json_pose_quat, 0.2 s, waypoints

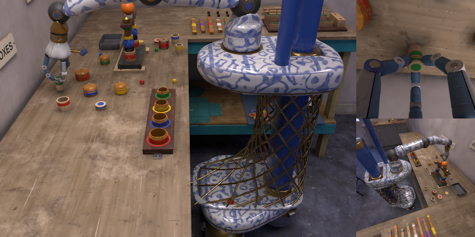R 761 88 900, 20 5 -98, 34 93 12, 21, tips 0 -18 144, 16 10 145, -16 9 145. Base. Camera 261 1313 1517, 3 -83 -55, -100 -2 -2
{"arm": {"position": [0.761, 0.088, 0.900], "rotation": [0.095, 0.176, 0.979, 0.043], "gripper": 0.021, "thumb": [0.000, -0.018, 0.144], "index": [0.016, 0.010, 0.145], "middle": [-0.016, 0.009, 0.145]}, "base": [0.000, 0.000, 0.000]}

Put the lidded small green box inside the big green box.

{"arm": {"position": [0.753, 0.090, 0.913], "gripper": 0.032, "thumb": [0.000, 0.015, 0.121], "index": [-0.025, -0.015, 0.105], "middle": [0.024, -0.015, 0.105]}}
